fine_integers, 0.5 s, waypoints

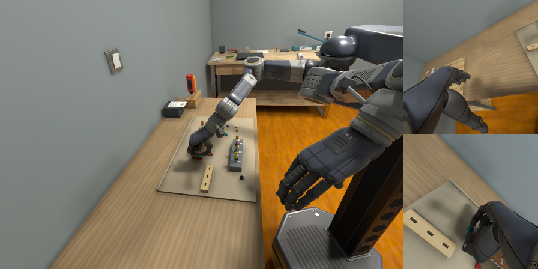R 620 -178 878, 1 0 -100, 98 -21 1, 4, tips 18 32 106, 19 60 108, 7 43 70, -9 41 62, -22 39 56. L 442 229 1087, 0 0 -100, -100 0 0, 96, tips 15 12 123, 21 -106 124, 4 -106 125, -13 -107 122, -28 -104 102. Base. Camera 669 457 1402, -9 -83 -55, -98 15 -8
61999,-17837,87773,24400,19736,132,431,1788,3226,10598,1861,5997,10791,669,4318,6983,-949,4093,6163,-2168,3946,5555,44201,22940,108730,22203,-22217,-43,9600,1506,1198,12309,2109,-10566,12423,401,-10619,12530,-1253,-10690,12154,-2813,-10437,10222,0,0,0

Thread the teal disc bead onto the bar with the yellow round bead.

51250,-23261,90655,22068,22461,76,247,1813,3323,10542,1890,5802,10714,665,4315,7011,-953,4102,6203,-2145,3947,5589,44244,22942,108772,22205,-22210,-55,9600,1506,1198,12309,2109,-10565,12424,401,-10619,12530,-1253,-10691,12154,-2813,-10437,10222,3,2,1
